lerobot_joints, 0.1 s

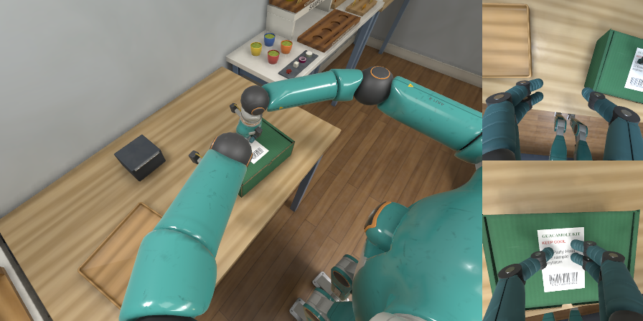R joints 108 25 -79 62 -99 84 -31, 612 9 922, 23 -7 -97, 3 -100 8, 25, tips 0 -22 145, 12 20 147, -12 20 147. L joints 142 73 -121 116 -81 61 -13, 496 221 1006, 28 4 -96, 22 -97 3, 59, tips 0 39 145, 12 -37 147, -12 -38 147. Torso joints 443. Base. Camera 240 356 1564, 42 -37 -83, -67 -74 -1
{"right_j1.pos": 108.3, "right_j2.pos": 24.6, "right_j3.pos": -78.6, "right_j4.pos": 61.6, "right_j5.pos": -99.3, "right_j6.pos": 83.9, "right_j7.pos": -31.4, "right_grip.pos": 20, "right_thumb_x.pos": 0.0, "right_thumb_y.pos": -22.4, "right_thumb_z.pos": 145.5, "right_index_x.pos": 11.5, "right_index_y.pos": 20.3, "right_index_z.pos": 146.7, "right_middle_x.pos": -11.5, "right_middle_y.pos": 20.0, "right_middle_z.pos": 146.7, "left_j1.pos": 141.9, "left_j2.pos": 73.2, "left_j3.pos": -120.7, "left_j4.pos": 116.0, "left_j5.pos": -80.9, "left_j6.pos": 61.3, "left_j7.pos": -13.5, "left_grip.pos": 47, "left_thumb_x.pos": 0.0, "left_thumb_y.pos": 38.7, "left_thumb_z.pos": 145.2, "left_index_x.pos": 11.5, "left_index_y.pos": -37.5, "left_index_z.pos": 146.6, "left_middle_x.pos": -11.5, "left_middle_y.pos": -38.0, "left_middle_z.pos": 146.8, "t1.pos": 443.3, "forward.pos": 0.0, "left.pos": 0.0, "turn_left.pos": 0.0}

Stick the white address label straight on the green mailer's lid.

{"right_j1.pos": 108.6, "right_j2.pos": 25.6, "right_j3.pos": -78.6, "right_j4.pos": 63.8, "right_j5.pos": -99.1, "right_j6.pos": 84.8, "right_j7.pos": -30.2, "right_grip.pos": 18, "right_thumb_x.pos": 0.0, "right_thumb_y.pos": -20.0, "right_thumb_z.pos": 145.2, "right_index_x.pos": 11.5, "right_index_y.pos": 20.1, "right_index_z.pos": 146.2, "right_middle_x.pos": -11.5, "right_middle_y.pos": 19.7, "right_middle_z.pos": 146.8, "left_j1.pos": 141.9, "left_j2.pos": 73.7, "left_j3.pos": -120.4, "left_j4.pos": 115.6, "left_j5.pos": -80.0, "left_j6.pos": 62.2, "left_j7.pos": -16.9, "left_grip.pos": 47, "left_thumb_x.pos": 0.0, "left_thumb_y.pos": 38.2, "left_thumb_z.pos": 145.1, "left_index_x.pos": 11.5, "left_index_y.pos": -38.1, "left_index_z.pos": 146.5, "left_middle_x.pos": -11.5, "left_middle_y.pos": -38.4, "left_middle_z.pos": 146.8, "t1.pos": 443.0, "forward.pos": 0.0, "left.pos": -0.1, "turn_left.pos": 0.0}
